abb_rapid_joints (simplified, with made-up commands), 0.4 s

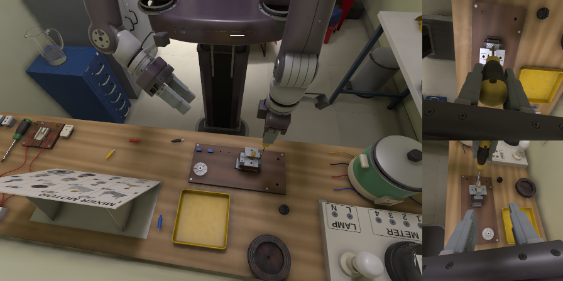R joints 3 -6 69 93 85 50 2, 400 -38 324, 25 75 -62, 92 1 38, 50. L joints 0 21 37 98 1 23 -95, 417 187 242, 1 -1 -100, 100 -7 1, 33. Torso joints 873. Base. Camera 738 89 738, -49 -10 -87, -14 99 -4
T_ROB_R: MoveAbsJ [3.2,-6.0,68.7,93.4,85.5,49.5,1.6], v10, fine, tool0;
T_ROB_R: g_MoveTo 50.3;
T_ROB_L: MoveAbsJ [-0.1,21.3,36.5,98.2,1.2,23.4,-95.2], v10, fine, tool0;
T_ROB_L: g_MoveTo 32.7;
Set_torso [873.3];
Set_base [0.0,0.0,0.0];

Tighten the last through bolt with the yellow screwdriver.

T_ROB_R: MoveAbsJ [3.2,-5.8,68.7,93.3,85.5,49.5,1.5], v10, fine, tool0;
T_ROB_L: MoveAbsJ [-0.2,20.7,36.4,98.5,0.8,23.5,-94.5], v20, fine, tool0;
T_ROB_L: g_MoveTo 0.1;
Set_base [0.0,0.1,0.0];
